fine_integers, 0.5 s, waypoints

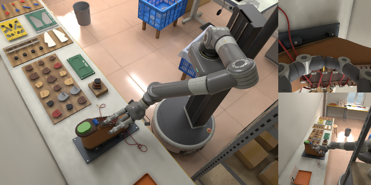R 656 306 122, 71 26 -65, 59 29 76, 0, tips 0 -12 158, 30 113 166, 0 8 160, -30 113 166. Base. Camera 701 771 1128, -16 -55 -82, -98 21 5
65579,30596,12194,13474,20709,9052,0,0,-1175,15823,3034,11335,16618,0,761,16028,-3034,11297,16623,0,0,0

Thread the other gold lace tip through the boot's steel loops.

64627,32321,12395,13196,20946,10065,0,0,-858,15655,3034,10743,16972,0,271,15754,-3034,10697,17023,-7,1,1
